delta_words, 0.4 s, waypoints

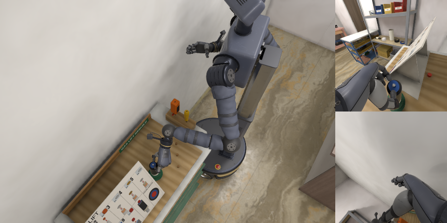R 150 1121 1058, -34 -28 -90, -91 -15 39, 96, tips 15 -12 123, 21 106 124, 4 106 125, -13 107 122, -28 104 102. L -103 1330 446, -48 87 -12, -23 1 97, 17, tips 16 -20 107, 18 -61 107, 6 -44 65, -10 -42 58, -22 -41 52. Camera 1500, -2 86 51, 100 2 0

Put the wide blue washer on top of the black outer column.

R left 1 tipaway 0 L down 8 near 1 open 1t500499499i499497500m500500501r500500500l500500500
